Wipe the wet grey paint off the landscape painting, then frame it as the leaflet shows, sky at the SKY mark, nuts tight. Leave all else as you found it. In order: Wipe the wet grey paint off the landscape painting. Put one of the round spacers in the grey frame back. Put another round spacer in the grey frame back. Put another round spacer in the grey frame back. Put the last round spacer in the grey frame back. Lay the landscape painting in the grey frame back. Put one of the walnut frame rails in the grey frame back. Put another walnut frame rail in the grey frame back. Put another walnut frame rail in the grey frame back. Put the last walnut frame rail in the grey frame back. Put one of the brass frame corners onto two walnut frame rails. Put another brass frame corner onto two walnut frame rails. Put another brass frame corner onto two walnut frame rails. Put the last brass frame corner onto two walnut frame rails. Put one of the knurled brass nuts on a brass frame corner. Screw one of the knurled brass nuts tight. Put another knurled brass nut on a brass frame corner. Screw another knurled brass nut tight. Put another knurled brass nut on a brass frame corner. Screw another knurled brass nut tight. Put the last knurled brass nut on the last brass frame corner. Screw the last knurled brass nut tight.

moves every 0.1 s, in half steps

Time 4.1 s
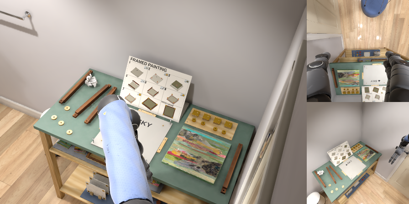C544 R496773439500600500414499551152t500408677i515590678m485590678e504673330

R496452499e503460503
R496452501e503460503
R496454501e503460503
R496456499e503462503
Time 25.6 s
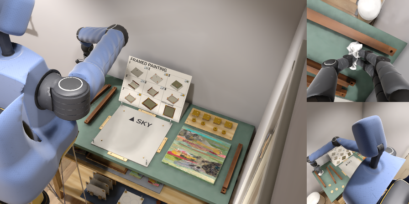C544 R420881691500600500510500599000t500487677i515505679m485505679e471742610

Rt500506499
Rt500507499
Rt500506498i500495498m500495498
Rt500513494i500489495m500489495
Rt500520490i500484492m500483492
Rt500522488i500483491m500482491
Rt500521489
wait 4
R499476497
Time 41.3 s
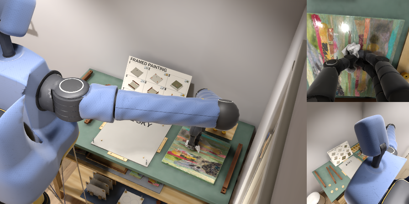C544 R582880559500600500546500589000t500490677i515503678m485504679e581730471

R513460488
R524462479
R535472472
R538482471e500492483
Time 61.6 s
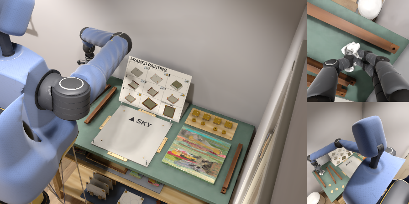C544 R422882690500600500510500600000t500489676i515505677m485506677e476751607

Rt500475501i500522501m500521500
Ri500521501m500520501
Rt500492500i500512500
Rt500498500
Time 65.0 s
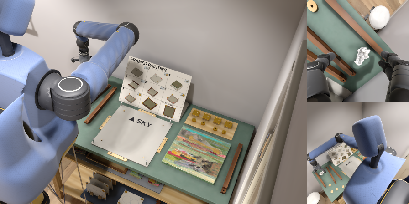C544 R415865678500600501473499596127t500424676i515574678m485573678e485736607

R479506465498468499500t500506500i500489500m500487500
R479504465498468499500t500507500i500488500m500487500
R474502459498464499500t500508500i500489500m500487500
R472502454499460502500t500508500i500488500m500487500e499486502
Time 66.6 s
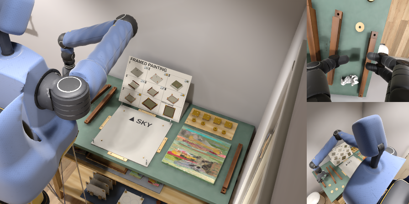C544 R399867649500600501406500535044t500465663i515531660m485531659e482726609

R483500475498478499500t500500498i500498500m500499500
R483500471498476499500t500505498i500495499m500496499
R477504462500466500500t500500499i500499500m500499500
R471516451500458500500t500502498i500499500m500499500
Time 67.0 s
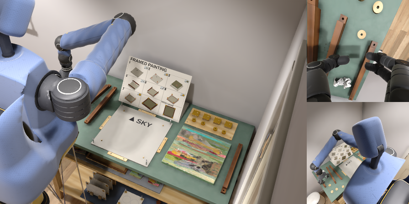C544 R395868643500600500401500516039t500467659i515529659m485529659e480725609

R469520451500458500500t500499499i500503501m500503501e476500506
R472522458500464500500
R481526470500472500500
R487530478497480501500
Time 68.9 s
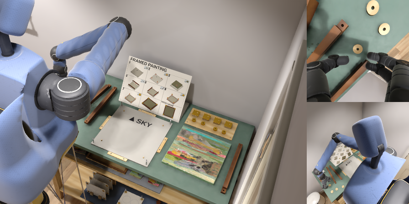C544 R389878632500600500401500484043t500466658i515532660m485532660e475731610

R499516491
R502534482
R503542480
R503536484
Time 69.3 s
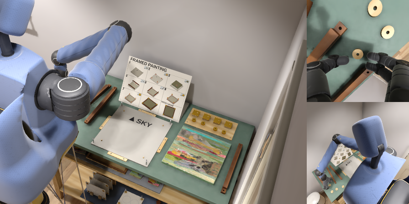C544 R390885630500600500401500484043t500466658i515532660m485532660e476736610

R501532490
R499526496e502536494
R497514497e506530494
hold
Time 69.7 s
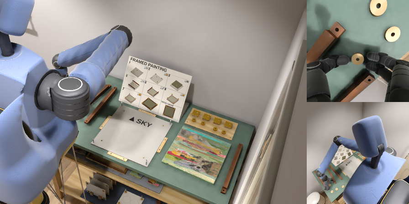C544 R390890629500600500401500484043t500466658i515532660m485532660e476742609

hold
Rt500505500i500495500m500496500
Rt500513500i500488500m500488500
Ri500488500m500488500
Rt500506500i500497500m500494500
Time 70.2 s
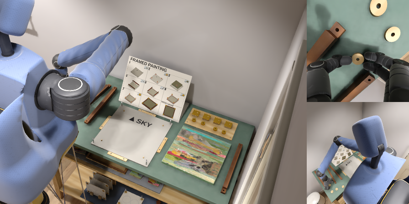C544 R390890629500600500401500484029t500474658i515525661m485525660e476742609

Rt500498499i500499499m500500499
Rt500500498i500498498m500499498
Rt500503498i500495498m500496498
Rt500505498i500495498
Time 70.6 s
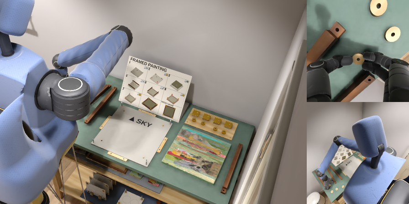C544 R390890629500600500401500484022t500476657i515521659m485521659e476742609

Rt500499501i500501501m500501501
Rt500502500i500499500m500499500
Rt500504499i500497499m500498499
Rt500506498i500495498m500496498
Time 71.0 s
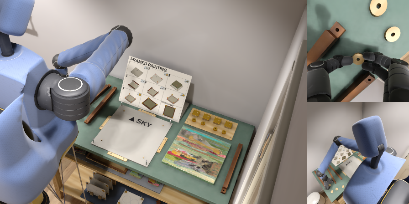C544 R390890629500600500401500484022t500477658i515521660m485521659e476742609

hold
Rm500495498
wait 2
R500482500
R504464499
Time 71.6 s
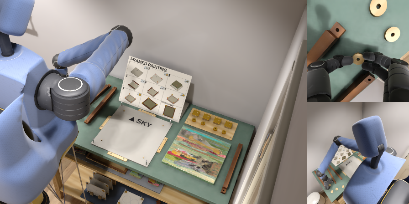C544 R390889629500600500401500484021t500477658i515521660m485521659e477741609

R511452500
R520448498
R542442500
R566436500e559442485
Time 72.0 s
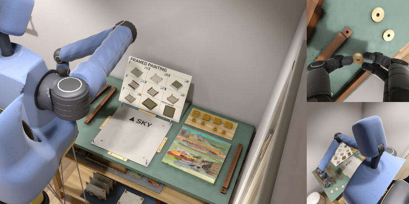C544 R395878629500600500401500484021t500477658i515521660m485521659e484733608

R578446502
R576460502
R559480500
R542490500
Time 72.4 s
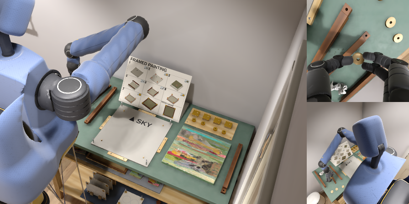C544 R411870629499600501401499484021t500477658i515521660m485521659e497724603

R544498501
R557498501499500497500e542488483
R561498501e542488479
R557498501e539490480
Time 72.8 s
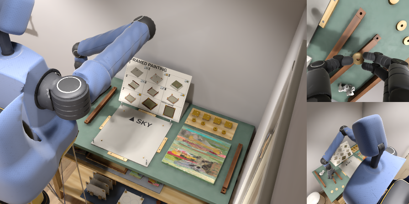C544 R422869630500600500401500484021t500477658i515521660m485521659e505722599

R547500500
R542496500
R551494501
R561498501
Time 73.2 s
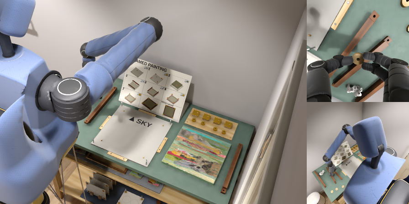C544 R433870630500600500401500484021t500477658i515521660m485521659e513721595

R553498500e536492477
R539498499e525494483
R536498500e525492483
R542498500
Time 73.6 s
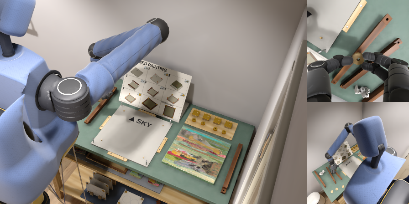C544 R443870630500600500401500484021t500477658i515521660m485521659e519719591

R548498502
R549500500e543516469
R542498500
R534498499
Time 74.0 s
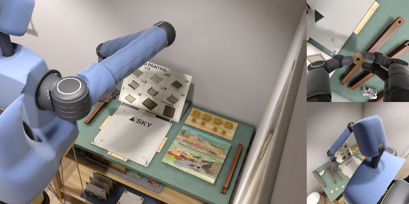C544 R453870631500600500401500484021t500477658i515521660m485521659e527720585

R532496501
R538498501
R555500500e542516464
R568502501e546516459
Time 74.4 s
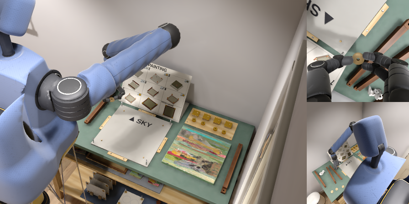C544 R462870632500600500401500484021t500477658i515521660m485521659e533720580

R568504499e540506465
R555502500
R538506501t500506497i500496499m500496499
R527506501
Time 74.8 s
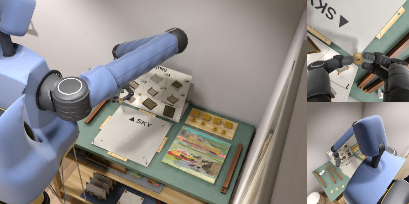C544 R475871632500600500401500484021t500477658i515521660m485521659e539720575

R515510501e517536481
R507516498e517544481
Re511532487
hold
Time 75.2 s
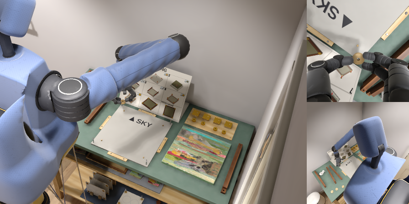C544 R478874632500600500401500484021t500477658i515521660m485521660e542726571

R496496501
hold
hold
hold
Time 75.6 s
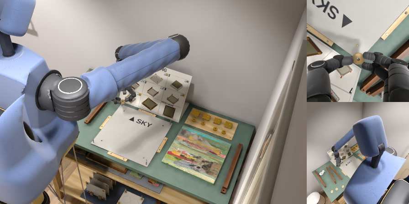C544 R477874632500600500401500484021t500477658i515521660m485521660e542726572

hold
R501510490
R503524480
R504532476
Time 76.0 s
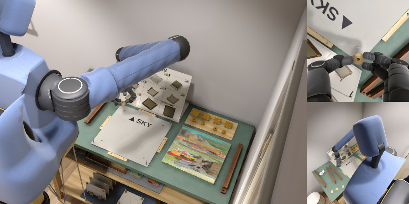C544 R478877630500600500401500484021t500477658i515521660m485521660e543728571

R504530478
R503526480
R501520485
R501516492
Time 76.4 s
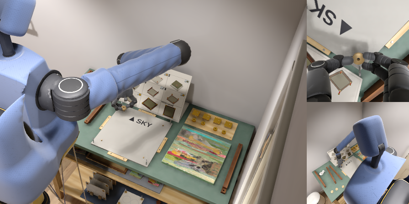C544 R479883626500600500401500484021t500477658i515521660m485521660e544732569

R498514495
R498510499
R497504501
R496500499
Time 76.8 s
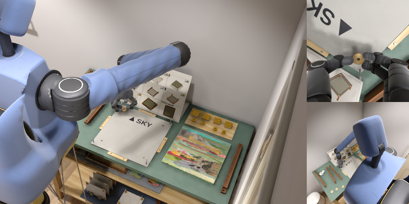C544 R480886626500600500401500484021t500477658i515521660m485521660e544734569

R495500496
R497500497
R499500497
R498502499
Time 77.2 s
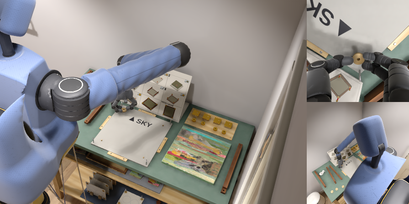C544 R480886626500600500401500484021t500477658i515521660m485521660e544735569

hold
hold
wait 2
R498500499
R498502499t500504498m500497498e497502503
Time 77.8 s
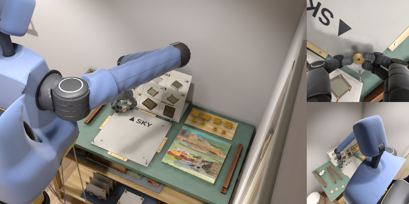C544 R480887626500600500401500484021t500477658i515521660m485521660e544735569

R496502499t500501499i500499499m500499499e497502503
Rt500499500i500501500m500501500e500500500
Rt500498500i500503500m500503500
R498498499t500496500i500504500m500504500
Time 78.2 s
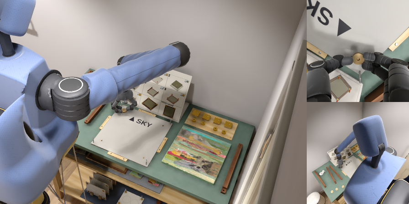C544 R479887626500600500401500484023t500477658i515522660m485522660e543735569

Rt500492500i500509500m500509500
Rt500491500i500509500m500509500
Rt500493501
hold
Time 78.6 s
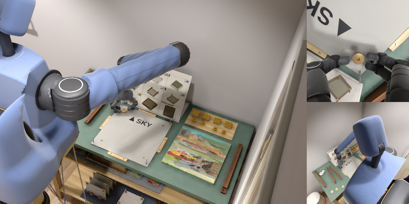C544 R480887626500600500401500484041t500468658i515531660m485531660e543735569

hold
R496494499
R496476499
R492458499
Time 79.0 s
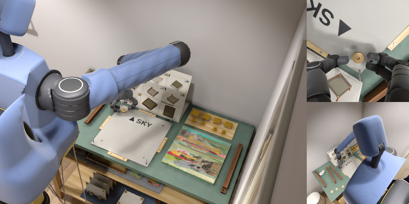C544 R479884626500600500401500484044t500466659i515532660m485532660e544734569

R478444496t500499500i500498499m500499499
R460440494t500501500i500500499m500499500
R434436494t500499500i500499500m500499500e481466525
R412440490t500502500i500498500m500498500e471472534
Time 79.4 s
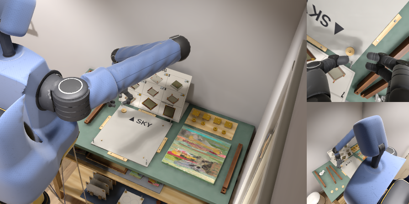C544 R469872625500600501401500484043t500466659i515531660m485531660e543727571

R406456490t500501500i500501501m500501501e463488540
R412472490i500501500m500501500e461496539
R433486491
R452494491
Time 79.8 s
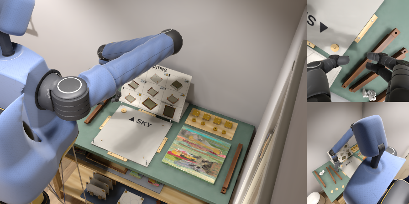C544 R454867623501600500401501484042t500467659i515532660m485532660e535725579

R454498492
R443496493
R428496494
R422498491e455508537
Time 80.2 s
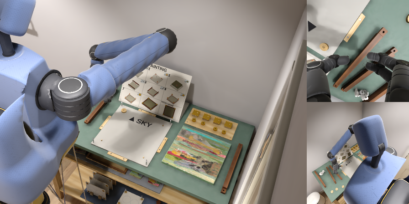C544 R441867621500600500401500484042t500467659i515532660m485532660e528727584

R435498492e462510529
R453498494e477510517
R453498494e477510517
R442500490e461512526
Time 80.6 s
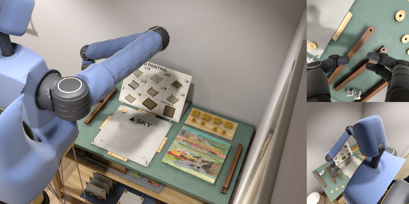C544 R432867620500600500401500484042t500467659i515532660m485532660e520729590

R429496490e453514530
R424496492e451512531
R437498492
R455498495
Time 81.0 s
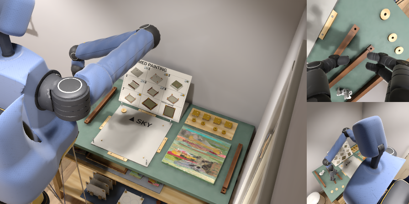C544 R417867618501600500401501484042t500467659i515532660m485532660e510731596

R453496494
R441498492
R435498492
R439498493
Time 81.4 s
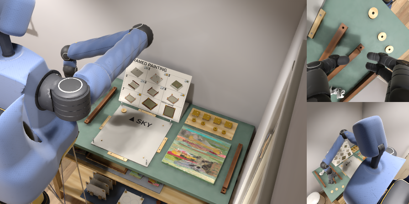C544 R406867616500600500401500484042t500467659i515532660m485532660e501733601

R451500493e467506516
R462500495e474502512
R468498495
R462498495
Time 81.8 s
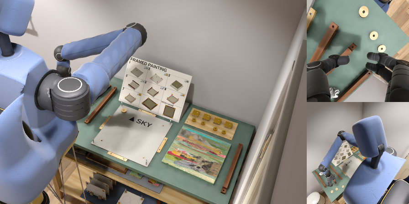C544 R398867615500600500401500484042t500467659i515532660m485532660e494734604

R443504493
R425508490
R419514490
R424518492
